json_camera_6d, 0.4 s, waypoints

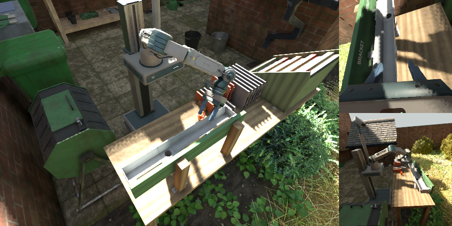R 186 11 937, -41 89 21, -58 -43 69, 65. Base. Camera 965, 1 -66 -75
{"arm": {"position": [0.186, 0.011, 0.937], "rotation": [-0.705, -0.158, -0.692, -0.579, -0.434, 0.690], "gripper": 0.065}, "base": [0.000, 0.000, 0.000]}

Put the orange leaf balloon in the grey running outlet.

{"arm": {"position": [0.187, -0.036, 0.973], "rotation": [-0.498, 0.045, -0.866, -0.844, -0.252, 0.473], "gripper": 0.065}, "base": [0.000, 0.000, 0.000]}
